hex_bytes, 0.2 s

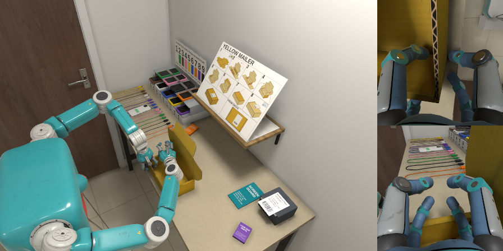R -133 941 931, -31 14 94, 69 71 12, 31, tips 0 -22 123, 22 0 123, 0 23 124, -22 0 123. L -211 1022 870, 15 99 7, -28 11 -95, 37, tips 0 25 122, 29 0 123, 0 -25 122, -25 0 122. Base. Camera 1900, 0 65 76, 100 0 0

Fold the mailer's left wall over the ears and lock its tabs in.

800800800800800800B8B8008008008008008008008008008008008008047F87F9800800800AC28008008008008008008007F48057F0800803800800800
